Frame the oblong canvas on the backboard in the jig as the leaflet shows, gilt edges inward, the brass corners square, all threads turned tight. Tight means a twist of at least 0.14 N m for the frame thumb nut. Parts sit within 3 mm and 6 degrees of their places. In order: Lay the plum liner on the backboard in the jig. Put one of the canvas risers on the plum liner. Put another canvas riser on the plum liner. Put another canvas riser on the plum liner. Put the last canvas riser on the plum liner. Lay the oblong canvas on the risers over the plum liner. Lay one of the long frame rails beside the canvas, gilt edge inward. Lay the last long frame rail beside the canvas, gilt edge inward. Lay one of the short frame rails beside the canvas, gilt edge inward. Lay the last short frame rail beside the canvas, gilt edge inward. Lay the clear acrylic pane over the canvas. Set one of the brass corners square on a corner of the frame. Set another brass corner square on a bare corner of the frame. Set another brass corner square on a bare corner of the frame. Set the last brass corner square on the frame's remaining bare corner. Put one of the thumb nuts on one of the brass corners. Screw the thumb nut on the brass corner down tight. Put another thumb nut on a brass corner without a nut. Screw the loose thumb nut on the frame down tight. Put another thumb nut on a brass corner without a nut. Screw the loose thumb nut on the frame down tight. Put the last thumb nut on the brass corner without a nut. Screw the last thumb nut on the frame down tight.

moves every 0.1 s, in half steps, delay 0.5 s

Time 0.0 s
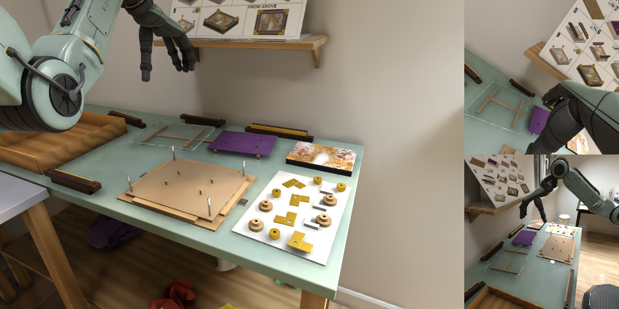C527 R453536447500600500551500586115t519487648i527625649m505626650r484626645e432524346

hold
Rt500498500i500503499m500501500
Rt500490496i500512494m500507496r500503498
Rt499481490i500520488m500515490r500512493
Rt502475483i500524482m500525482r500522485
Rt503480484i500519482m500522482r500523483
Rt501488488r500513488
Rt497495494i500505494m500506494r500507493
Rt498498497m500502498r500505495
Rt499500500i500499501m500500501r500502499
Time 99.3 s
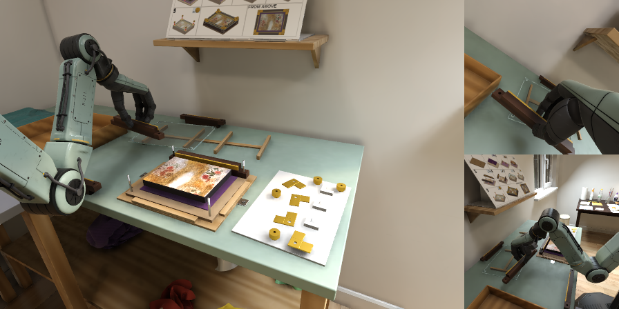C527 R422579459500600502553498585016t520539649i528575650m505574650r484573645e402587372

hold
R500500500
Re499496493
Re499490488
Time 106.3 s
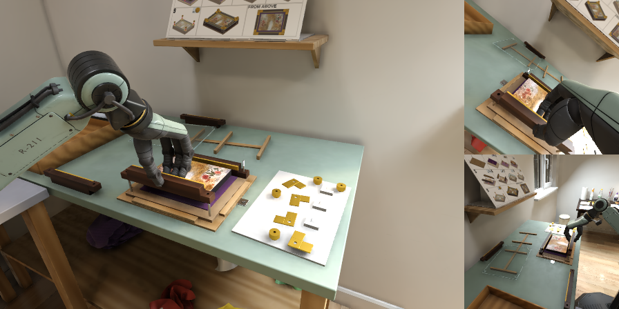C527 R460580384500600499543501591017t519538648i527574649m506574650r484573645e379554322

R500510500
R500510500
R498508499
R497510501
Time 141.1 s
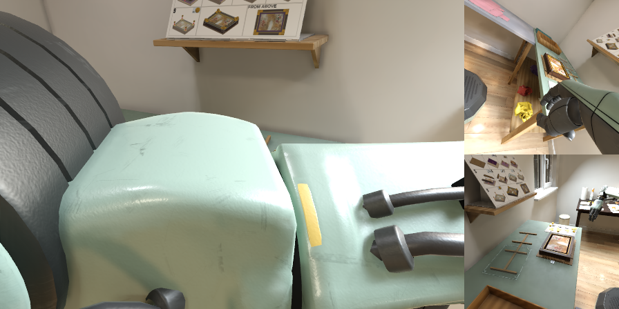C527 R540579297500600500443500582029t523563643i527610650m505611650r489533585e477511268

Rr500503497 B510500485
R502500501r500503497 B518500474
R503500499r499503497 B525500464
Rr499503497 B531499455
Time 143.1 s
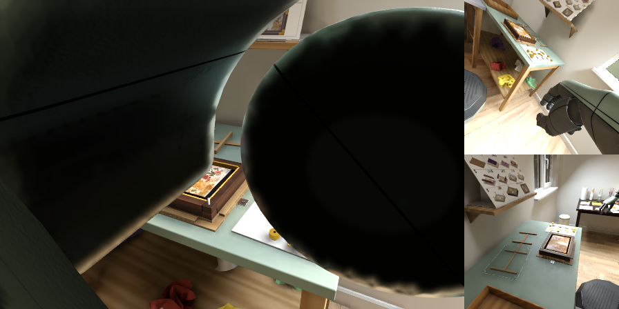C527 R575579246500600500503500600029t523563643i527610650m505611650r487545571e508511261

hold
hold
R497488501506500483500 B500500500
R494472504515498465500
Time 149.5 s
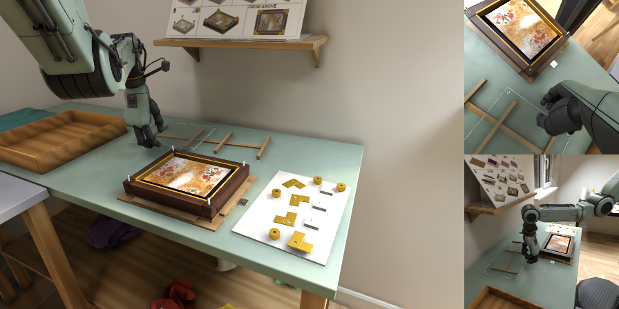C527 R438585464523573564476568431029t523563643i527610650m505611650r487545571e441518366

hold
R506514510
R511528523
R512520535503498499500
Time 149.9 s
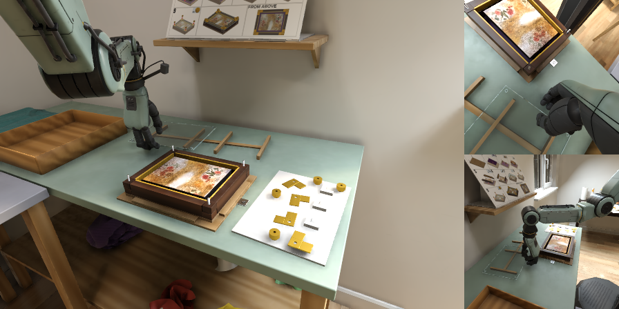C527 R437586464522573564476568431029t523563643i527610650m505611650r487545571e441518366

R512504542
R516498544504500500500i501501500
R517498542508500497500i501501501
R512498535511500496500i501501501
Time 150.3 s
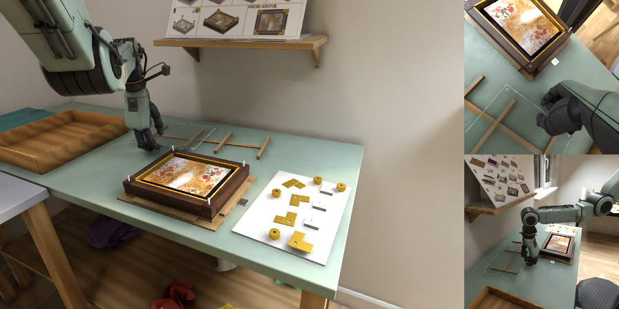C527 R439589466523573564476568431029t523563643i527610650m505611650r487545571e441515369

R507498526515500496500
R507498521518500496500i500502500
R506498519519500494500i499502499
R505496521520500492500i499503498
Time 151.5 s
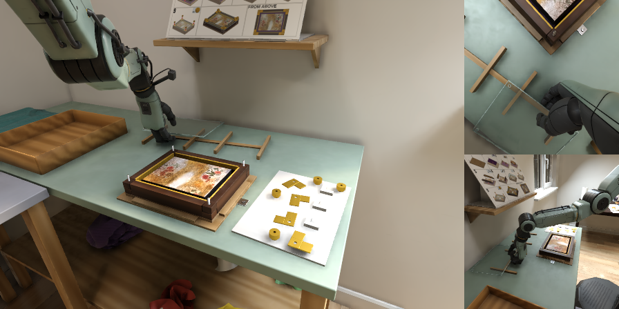C527 R445586485528549583484587454030t523563643i527613649m506610650r487545571e441513371

R501498503501500498500i500499500m498500500
Ri500498500
Ri499498499m500499500
Rm501500500
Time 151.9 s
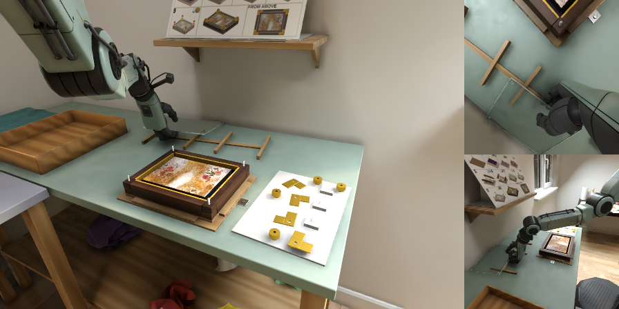C527 R446584488530536588488593466029t523563643i527611650m506611650r487545571e441517367

hold
Ri500499500
Ri501500501
hold
Ri502500501
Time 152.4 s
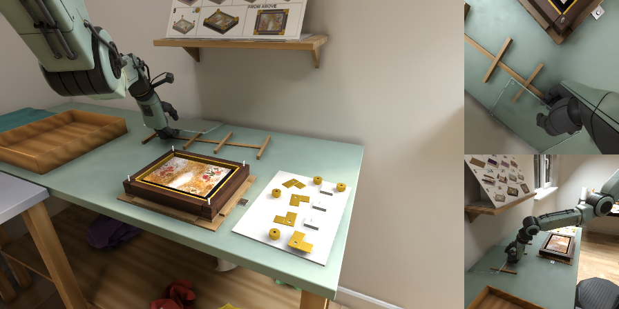C527 R446583489530534589489594467029t523563643i527610649m505611650r487545571e441517367

Ri501499501
R502498501
R503498508i499498500
R504500513i498498499
R504500511i497500499
Ri498500499
Ri499500499
Ri501499499
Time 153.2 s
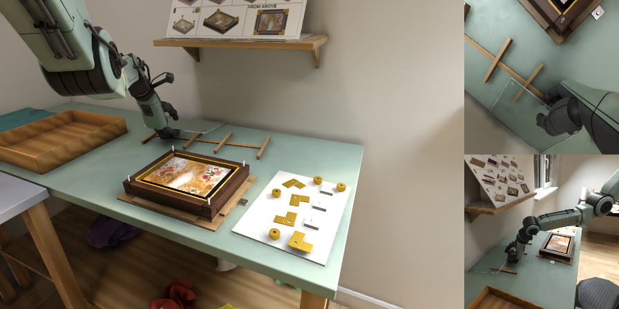C527 R447583490530535589489594467029t523562643i528611651m505611650r487545571e441516368

Ri503499500
Ri504498502
Ri504495502
Ri502494502
Ri499496502
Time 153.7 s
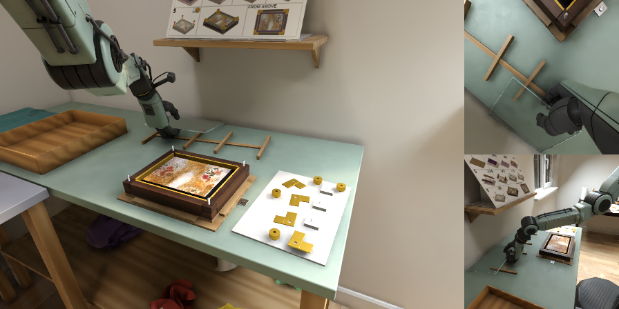C527 R447583491530534589489594467029t523562643i525611649m505611650r487545571e441515369

Ri496500501
Ri493503499
Ri493507497
hold
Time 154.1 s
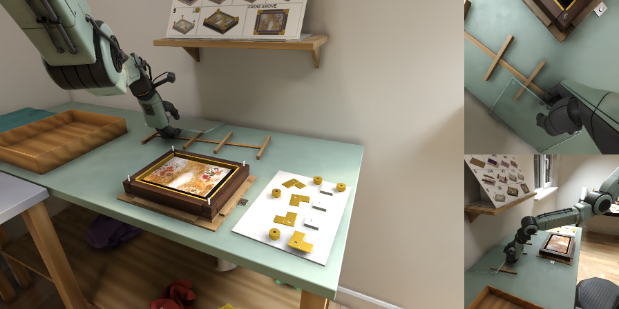C527 R447583491530535589489594467028t523562643i530608651m505611650r487545571e441515369

Ri501506497
Ri504499500m501499500
R503498504i505496501m501498500
R504498509m501497500
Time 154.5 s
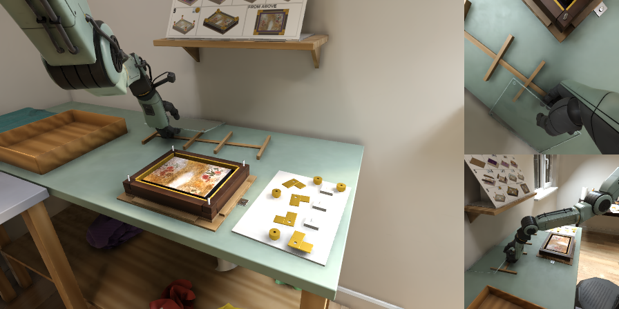C527 R447583491530535589489594467029t523563643i523612650m505611650r487545571e441515369

R504500513m500496500
R504500513
R505500507
Rm499499500
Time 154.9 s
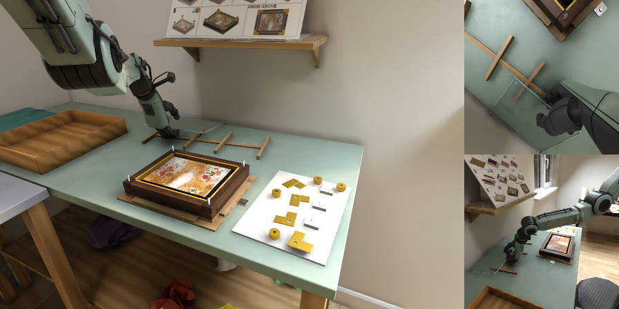C527 R447583491530535589489594467031t523563643i525615649m505612650r487545571e441515369

Rm499501500
R500498500m499502500
Rm500503500
Ri500499501
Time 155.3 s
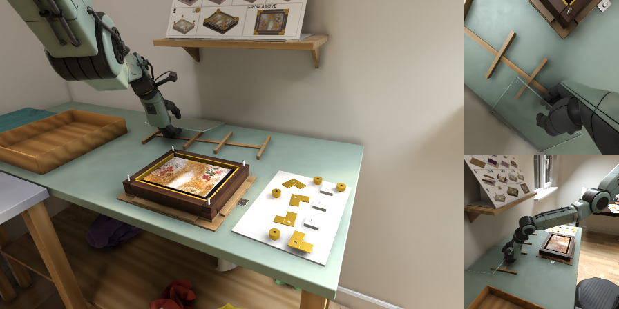C527 R448583494530535589489594467028t523562643i527611650m505609650r487545571e441512372

Ri500498501m501500500
Ri500497501
Ri500497501
Ri500497500m500499500
Ri500496500m500495500
Ri500484500m500487500
Ri502489502m498492503
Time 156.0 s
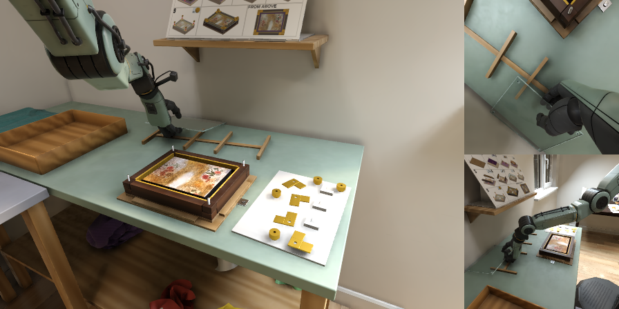C527 R448583494530535589489594467030t523563643i527611650m505612650r487545571e441511373

Ri504489501m498491502
Ri505490501m499490501
Ri504487500m500488500
Ri501487499m501488499
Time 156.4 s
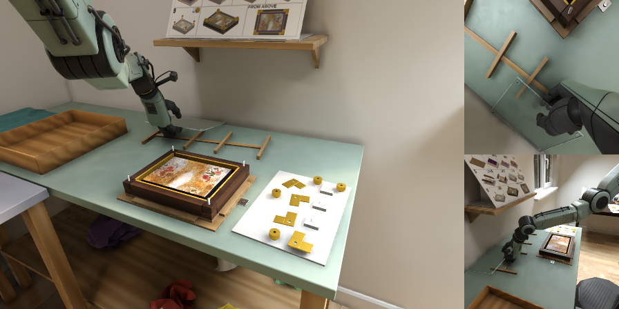C527 R448583494530535589489594467023t523563643i527604651m505606650r487545571e441511373

Rm501488499
Rm501488498
Rm500489498
Rm500489498
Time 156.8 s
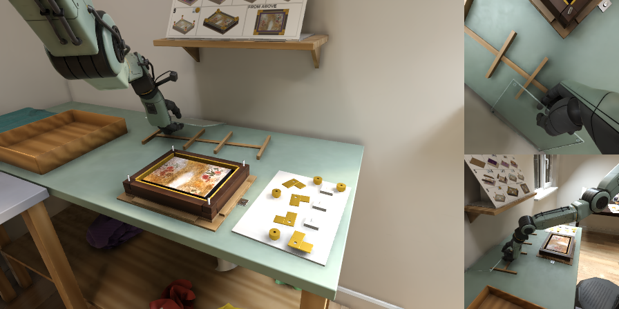C527 R448583494530535589489594467011t523563643i532592652m504594652r487545571e441511373

Rt500502499i500496500m501488497
Rt500504498m501488496
Rt500507496i496489497
Rt500509495i495489498
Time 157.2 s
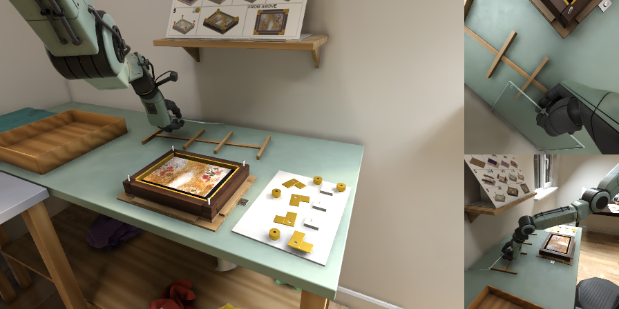C527 R448583494530535589489594467000t523561643i532582651m505580651r487545571e441511373

Rt500512493i496489498
Rt501515492i496490498
Rt502518490i497487496
Rt503521489
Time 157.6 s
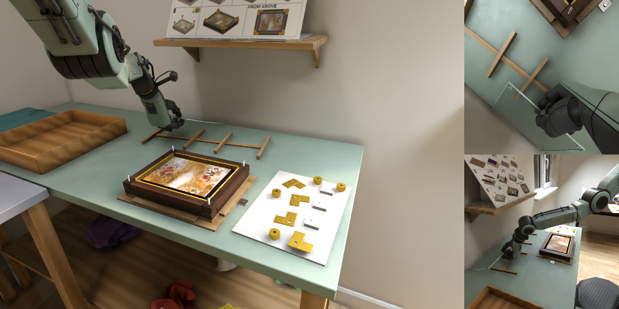C527 R448583494530535589489594467000t523559644i531578651m505576651r487545571e441511373

hold
hold
hold
hold
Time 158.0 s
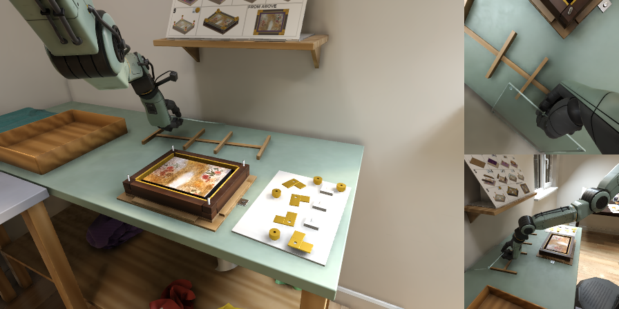C527 R448583494530535589489594467000t521560643i526577651m504575651r487545571e441511373

hold
R500498500503500499500
R497496496508500497500
R496492491513500497500
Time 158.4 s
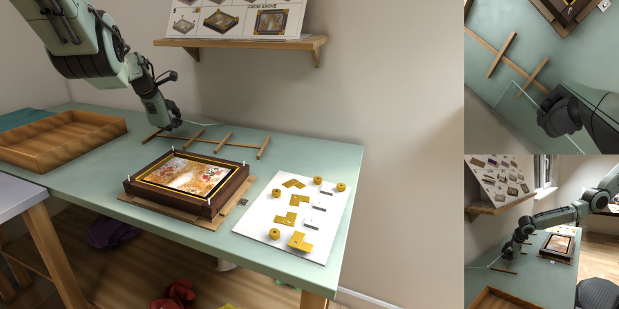C527 R448583494530535589489594467000t522561643i526578651m504575651r487545571e441511373

R495488488513500496500
R494486486516500495500
R490482475519500494500
R483476462521500493500
R477468453524500492500
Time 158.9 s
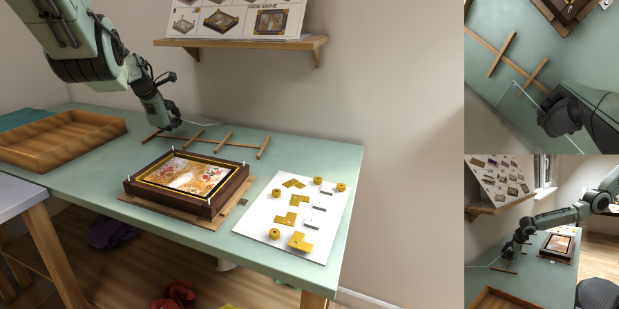C527 R448582493531530590490595471000t522561643i526578651m504575651r487545571e441514370

R473462446524500492500
R478466451521500493500
R483476462519500494500
R492488480
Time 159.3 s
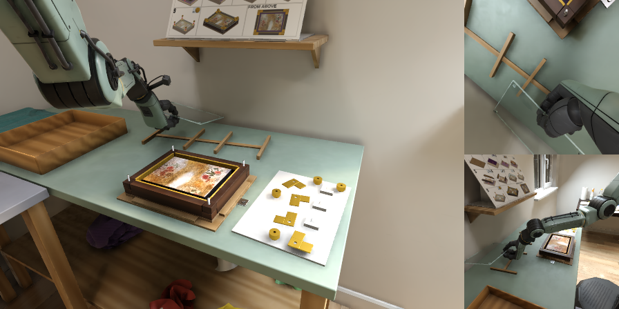C527 R446579489532520593494598481000t522561643i526578651m504575651r487545571e440520362

R498496495
hold
hold
hold
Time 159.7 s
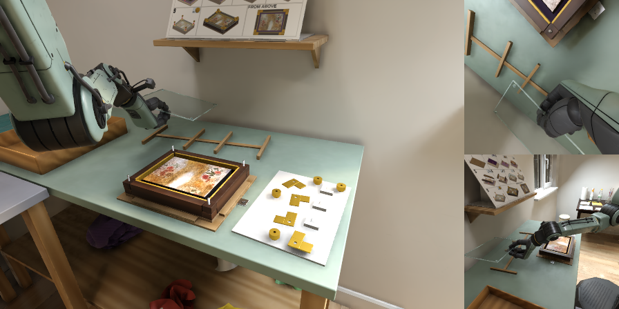C527 R441571478532504595499600496000t522561643i526578651m504575650r487545571e440530346

R500498500503500499500
hold
hold
R508498466498502499500
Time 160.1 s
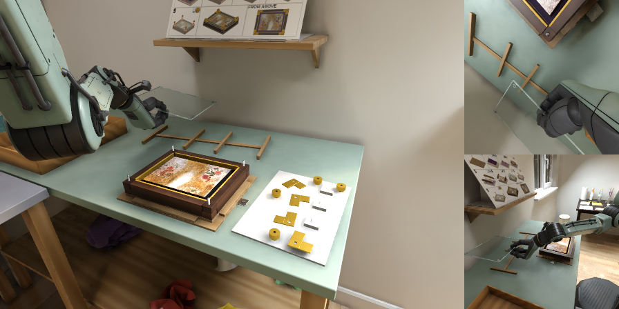C527 R440570477532501595500600499000t522561643i526578651m504575650r487545571e440532342

R517496430495502497500
R523494409495502497500
R527490402495502497500
R527492397493502496500
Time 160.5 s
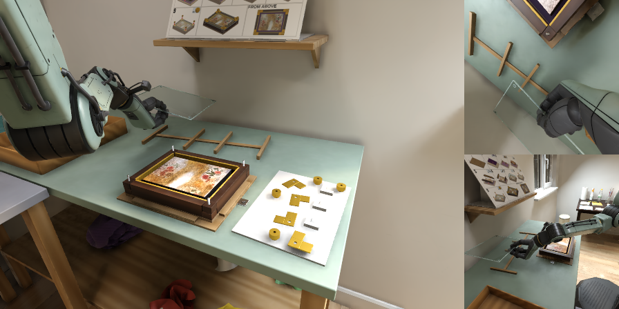C527 R440570477532500595500600500000t522561643i526578651m504575650r487545571e440532342

R527494397493502496500
R527494397496504496500
R527494397496504496500
R530494396493504496500
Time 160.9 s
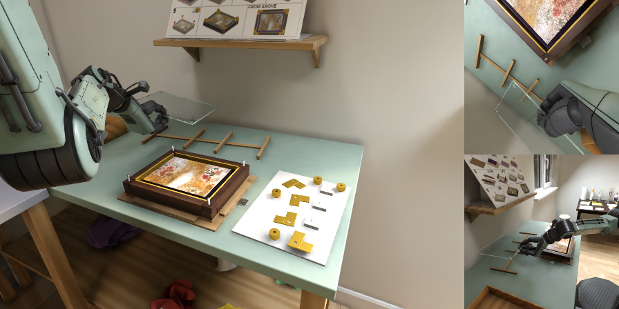C527 R444569459533505594501600494000t522561643i525578651m504575650r487545571e444538326

R529494398493504496500
R527494397494504495500
R527494397494504495500
R527494397493504496500
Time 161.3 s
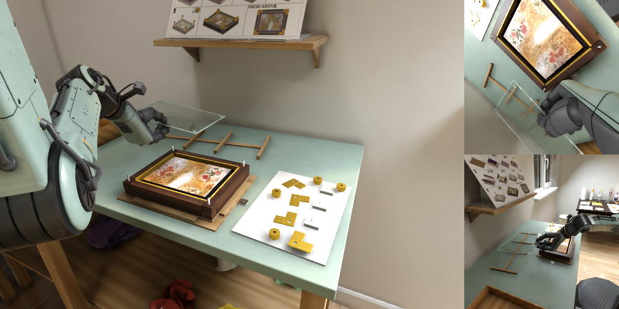C527 R449568438534510593503599489000t522561643i525578651m504575650r487545571e448540311

R527494397493504496500
R527500397493504496500
R526510403495504497500
R520524429497504496500
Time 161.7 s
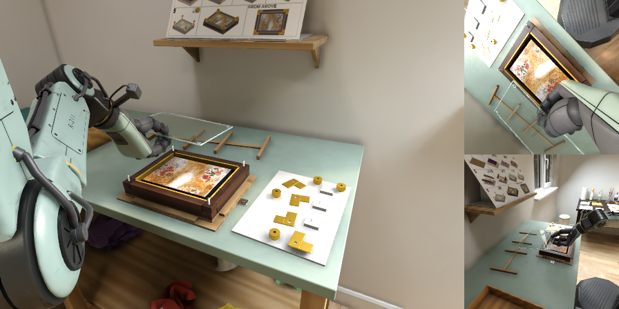C527 R455567413536516592505598481000t522561643i525579651m504575650r487545571e456540287

R512532459497502496500
R506522483
hold
R500500500
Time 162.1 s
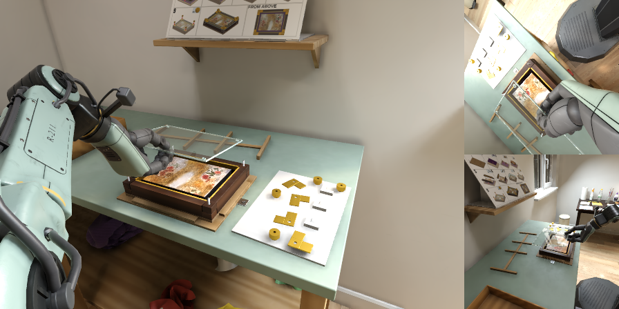C527 R461567390539521590506597475000t522561643i525579651m504575650r487545571e464534269

hold
hold
hold
hold
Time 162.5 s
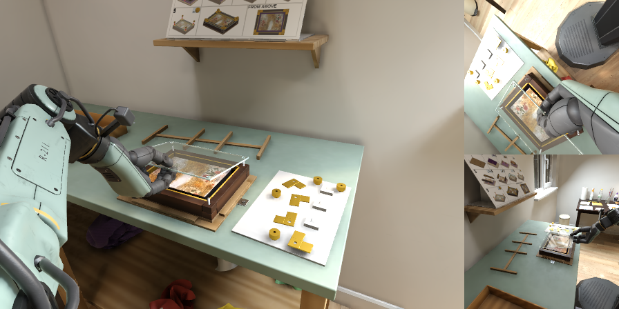C527 R463572385540522589508596473000t522561643i525579651m504575650r487545571e467532265

R498502499
R498504499501502498500
R499504497
R498504499501500498500
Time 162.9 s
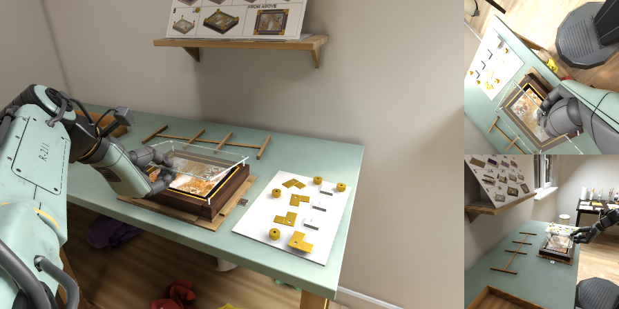C527 R463572384540522589508596473000t522561643i525579651m504575650r487545571e467532265

R500504500501500498500
R500504500
R500504500
R500504500
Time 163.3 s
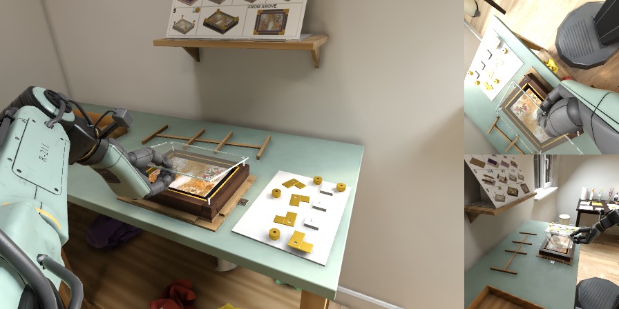C527 R462573384541521589508596473000t522561643i525579651m504575650r487545571e467533265

R500504500500500500500
R500504500
R500504500499500502500
R502506501497500501500
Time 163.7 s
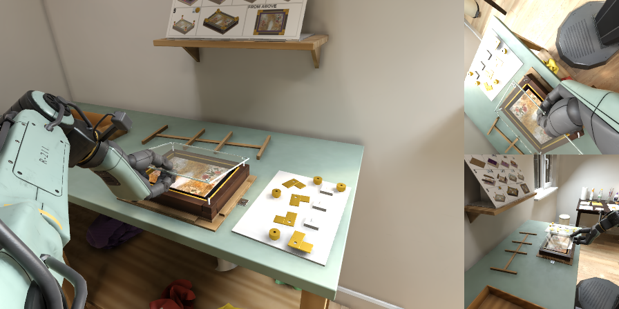C527 R462574384541521589509596473000t522561643i525579651m504575650r487545571e467533265

R501504503497500501500
R501502503497500501500
hold
R500500500
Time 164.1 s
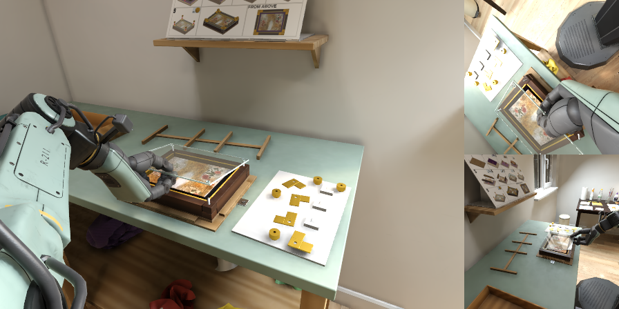C527 R462575384541522589508596473000t522561643i525579651m504575650r487545571e467533266

hold
hold
hold
hold
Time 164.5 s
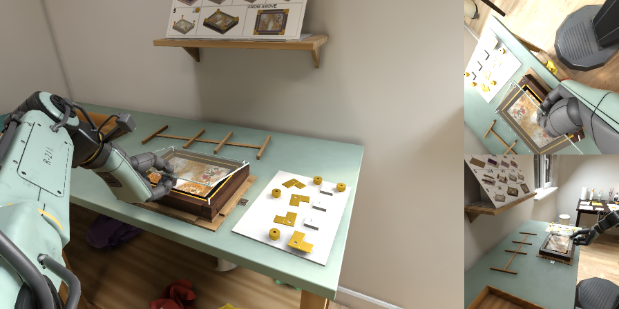C527 R463576385541524588507595470000t522561643i525579651m504575650r487545571e466533266

hold
Rt499479505i500499500m500499500
Rt504479504i500499500m500499500
Rt507476505i500501500m500501500
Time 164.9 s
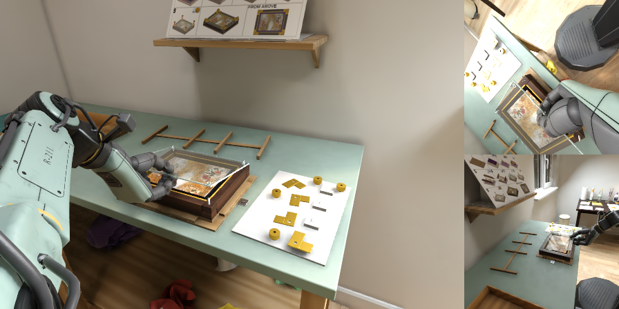C527 R463576385541524588507595470000t522561643i525579651m504575650r487545571e466533266

Rt501478502i500501500m500501500
Rt495480501
Rt493489500
hold
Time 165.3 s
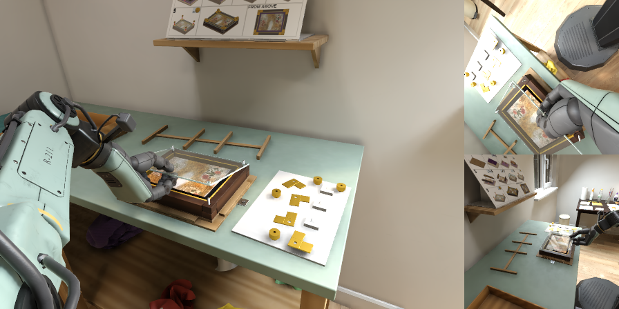C527 R463576385541524588507595470008t523548646i525578651m504574650r487545571e466533266

Rt498500500
hold
Rt500501500
R500500500
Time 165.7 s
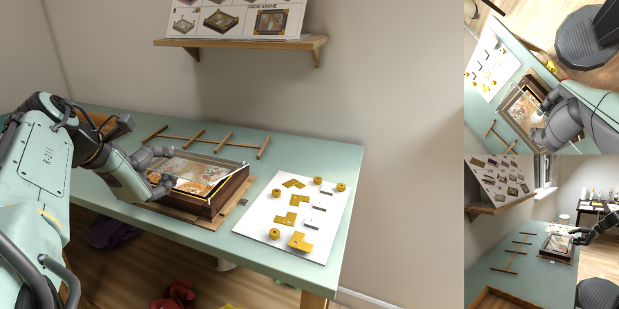C527 R463576385541524588508595471034t522524648i525579651m504575650r487545571e466533266

hold
R500502500497500501500
R500504500487500507500
R500506500477500511500
R502506501470500514500
R503506504468500515500
R502506505466502514500
R500508504468502515500
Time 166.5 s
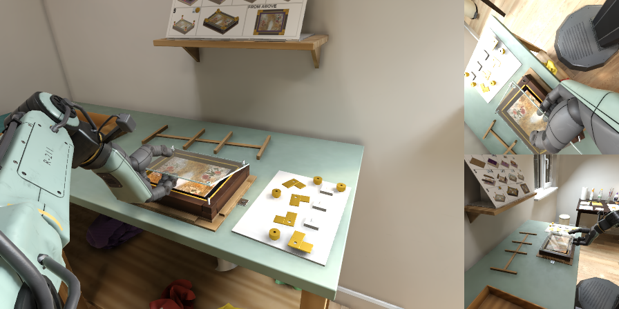C527 R463576385541525588507595470033t520525648i525579651m504575650r487545571e466533266

R501508503470500516500
R500508500470500514500
R498508499474500512500
R499508497478500509500
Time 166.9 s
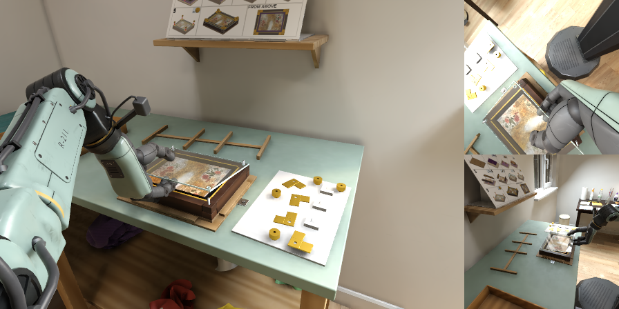C527 R463579384536549579497585448033t520525648i525579651m504575651r487545571e456537276

R500506496481502506500
R498504495486502506500
R496504494
R496506494
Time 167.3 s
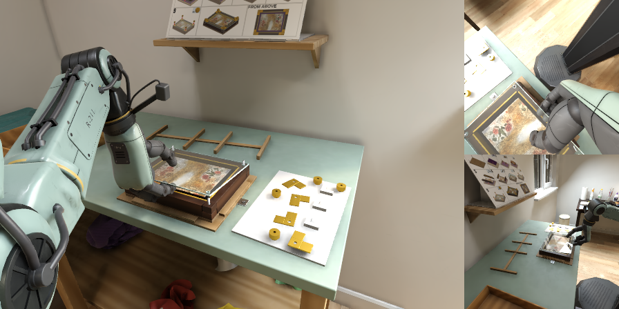C527 R462581384530568567488572432033t520525648i525579651m504575650r487545571e452539285

R497506492
R497506492
R496506491
R494506490
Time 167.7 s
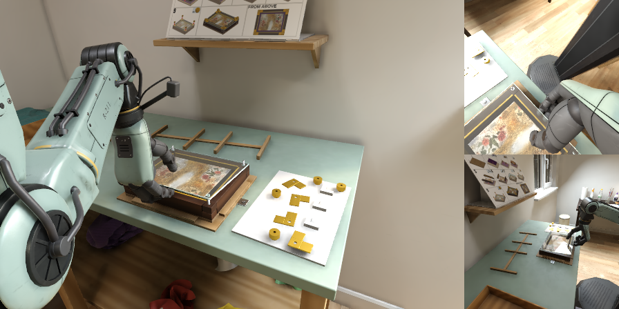C527 R462583383525578557484561423033t520525648i525579651m504575650r487545571e451540292

R493498487
R492486485504500497500
R493466483512500495500t500499500
R492452480517500493500t500498500
